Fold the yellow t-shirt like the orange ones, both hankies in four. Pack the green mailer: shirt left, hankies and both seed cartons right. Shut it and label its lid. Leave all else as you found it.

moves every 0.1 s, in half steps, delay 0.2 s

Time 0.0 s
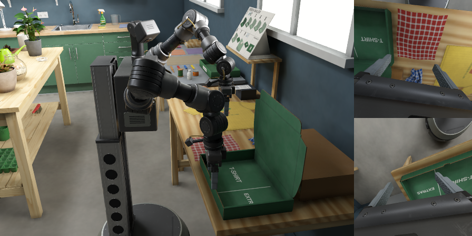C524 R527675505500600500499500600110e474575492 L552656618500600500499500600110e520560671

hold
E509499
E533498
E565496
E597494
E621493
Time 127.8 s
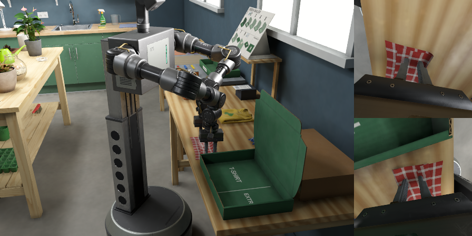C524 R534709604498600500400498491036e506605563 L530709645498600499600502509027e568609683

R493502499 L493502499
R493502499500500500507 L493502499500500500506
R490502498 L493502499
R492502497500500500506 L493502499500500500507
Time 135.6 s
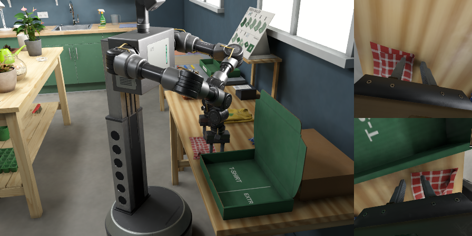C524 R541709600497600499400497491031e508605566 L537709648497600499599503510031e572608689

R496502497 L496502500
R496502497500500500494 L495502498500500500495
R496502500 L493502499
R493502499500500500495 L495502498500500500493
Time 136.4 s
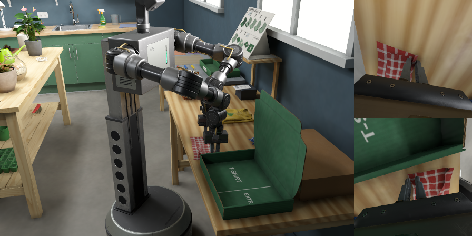C524 R539709600497600499401497490009e507605564 L535709648497600499599503510010e571608688

R493502499 L493502499
L493502499
R494502501 L493502499
R494502501 L493502499
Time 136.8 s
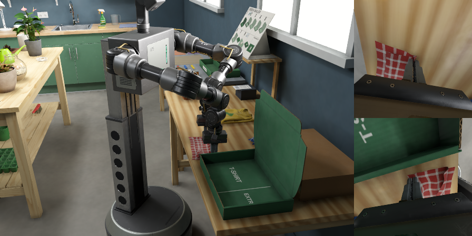C524 R538709600497600499400497491003e506605564 L534709648497600499599503510004e571608688

hold
hold
L498502501500500500500
hold
hold
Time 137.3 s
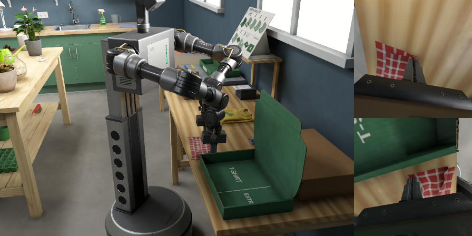C524 R537709600497600499400497491003e506605563 L533709648497600499599503510004e571609687

R499494498 L496494500
R497484499 L496486500
R498474501501500497500 L497474499501500497495
R498464501 L498466501500500496500
R497456499501500497500 L496456502500500496500
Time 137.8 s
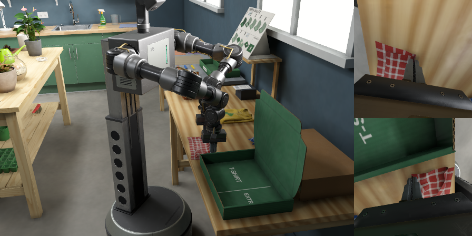C524 R537706600498600499400498490002e506603562 L533706648497600499599503510003e571607687

R496448500501500497500e494460488 L496448502501500497500
R496444502e495452491 L497444504501500497500
R496442502 L496444505
R495444503 L494444505
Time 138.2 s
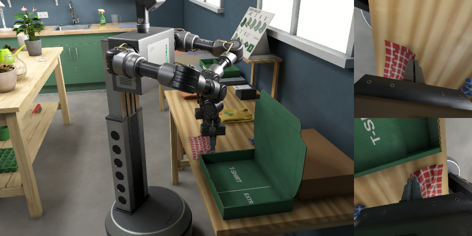C524 R536696600500600500400500490002e504595560 L532696648500600499600500510002e571599686

R495444503500500500500 L495444503e501452502
R497444504 L495444503e497448499
R496446502 L495446503
R496452502 L495452503
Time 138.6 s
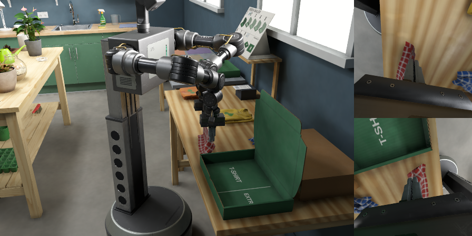C524 R535684601500600500400500491002e503586558 L531684649500600499600500510002e571589686

R496460502 L497460504
R498470501 L497470504
R498478501 L498480501
R498488501 L498490501
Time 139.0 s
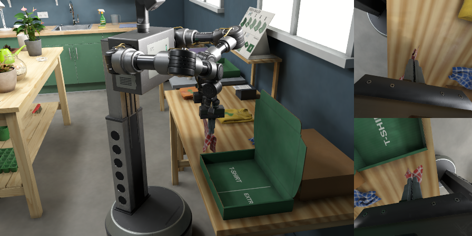C524 R535675601500600500400500491002e501580558 L530675650500600499600500510002e571582687

hold
hold
hold
L500500500
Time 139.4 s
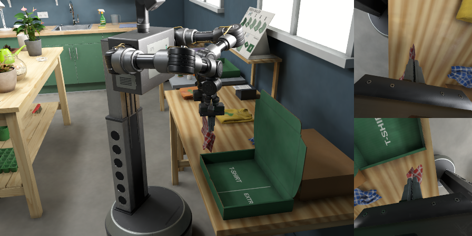C524 R535674601500600500400500491002e501579558 L530674650500600500600500510002e571581687

hold
hold
hold
hold
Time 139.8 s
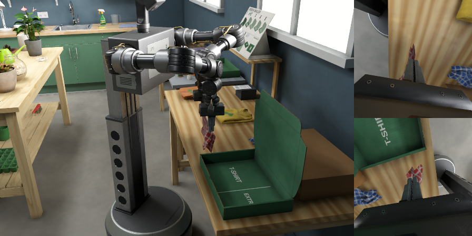C524 R535674601500600500400500491002e501579558 L530674650500600500600500510002e571581687

hold
hold
R500500500
hold
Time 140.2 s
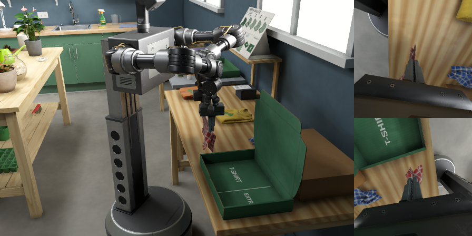C524 R535674601500600500400500491002e501579558 L530674650500600500600500510002e571581687

hold
hold
hold
hold
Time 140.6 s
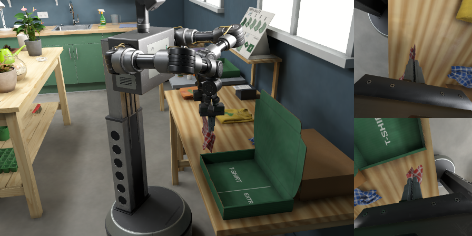C524 R535674601500600500400500491002e501579558 L530674650500600500600500510002e571581687

hold
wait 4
R495498498 L495500498
R488496499 L487498497
R481496498 L479498498
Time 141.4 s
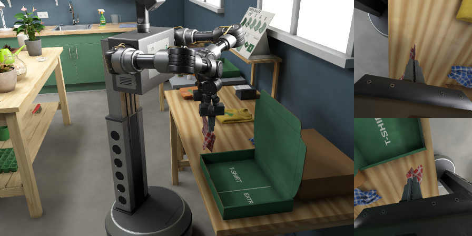C524 R535674601500600500400500491002e501579558 L530674650500600500600500510002e571581687

R476494497 L472498499
R469492496 L466498495
R463492494 L461500493e476486467
R461494495 L459502494e473488465
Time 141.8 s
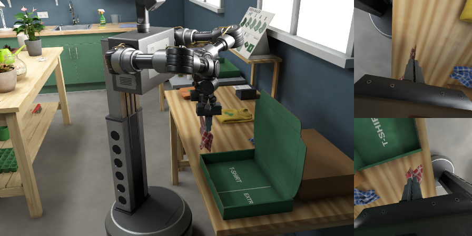C524 R530673600500600500400500491002e499578555 L525674649500600500600500510002e568581683

R464500496499500503500 L461506495499500503500e479500472
R476516497499500507500 L473520496498500510500
R491532500498500514500 L488534499498500514500
R508538503497500517500 L508540503497500517500
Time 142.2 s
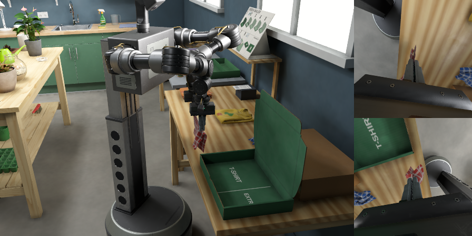C524 R522673599498600499400498491002e497578553 L517676648498600499600502510002e565581678

R521534502498500514500 L522536504498500514500
R527530504499500512500 L528530506497500511500
R529526503497500508500 L528524506497500508500
R529524503497500508500 L528524506498500510500
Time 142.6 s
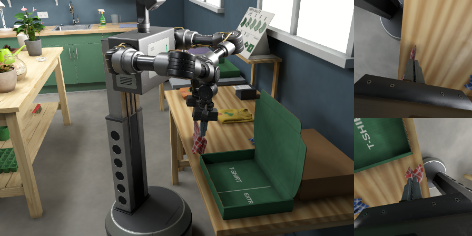C524 R526681600487599498401487491002e502584558 L520683648488599498599512510002e571590685

R530524505497500508500e529514539 L530526505500500509500
R532528506499500507500e526514534 L531528504499500507500
R530528505499500507500 L530526505499500507500
R527528504498500505500 L527526504499500507500
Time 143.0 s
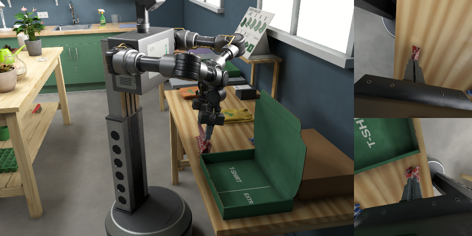C524 R532686601481598497402481491002e508588565 L526689649482598497598518509002e575595693

R524532503498500505500 L527528504499500507500
R527530504498500505500 L527528504496500506500
R527530504499500507500 L527528504497500508500
R527532504499500507500 L525528505499500507500
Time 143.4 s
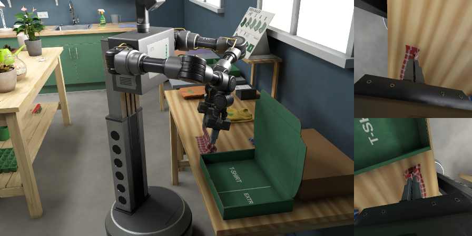C524 R538692601477597496403477491002e513593572 L532694650477597496597523509002e577600699

R524534503499500507500 L524528503499500507500
R521534502497500508500 L520532503499500507500
R520534503497500508500 L520532503497500508500
R517530503498500505500 L518528504497500508500e503512514
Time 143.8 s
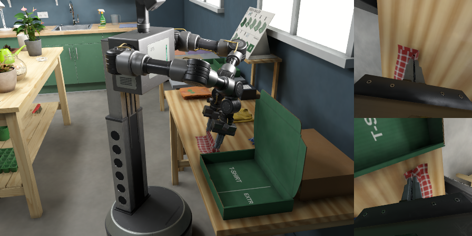C524 R543699602471596496405470491002e517599582 L537700651472596496595529509002e579605703

R514526502498500505500 L517522503499500507500e501510506
R512520501 L512516501500500504500
R507514501499500503500 L504510500
R503506501 L503506501
